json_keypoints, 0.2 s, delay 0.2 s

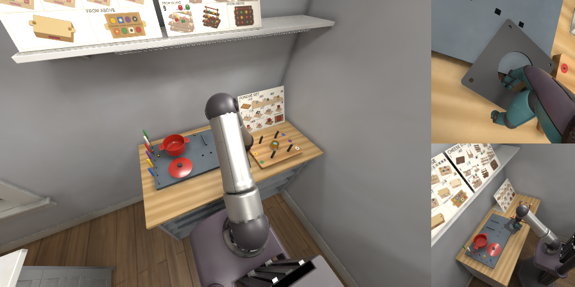R 413 -207 38, -47 15 -87, 83 -26 -49, 46, tips 15 16 124, 24 77 125, 6 77 126, -10 40 66, -22 39 59. Base. Camera 14 122 832, 60 -26 -76, -39 -92 0
{"arm": {"points": [469.2, -224.9, 142.6, 385.4, -198.0, 54.6, 440.1, -215.5, 22.0], "thumb": [15.1, 16.2, 124.3], "index": [23.6, 77.4, 125.5], "middle": [5.8, 77.1, 125.6], "ring": [-9.9, 40.4, 65.8], "little": [-21.6, 39.4, 59.0]}, "base": [0.0, 0.0, 0.000]}

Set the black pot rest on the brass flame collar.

{"arm": {"points": [475.5, -227.1, 137.9, 400.7, -203.1, 44.6, 436.6, -214.5, 23.0], "thumb": [15.1, 31.5, 124.4], "index": [23.8, 76.3, 124.8], "middle": [5.8, 60.3, 125.0], "little": [-21.4, 39.5, 59.1]}, "base": [0.0, 0.1, 0.000]}
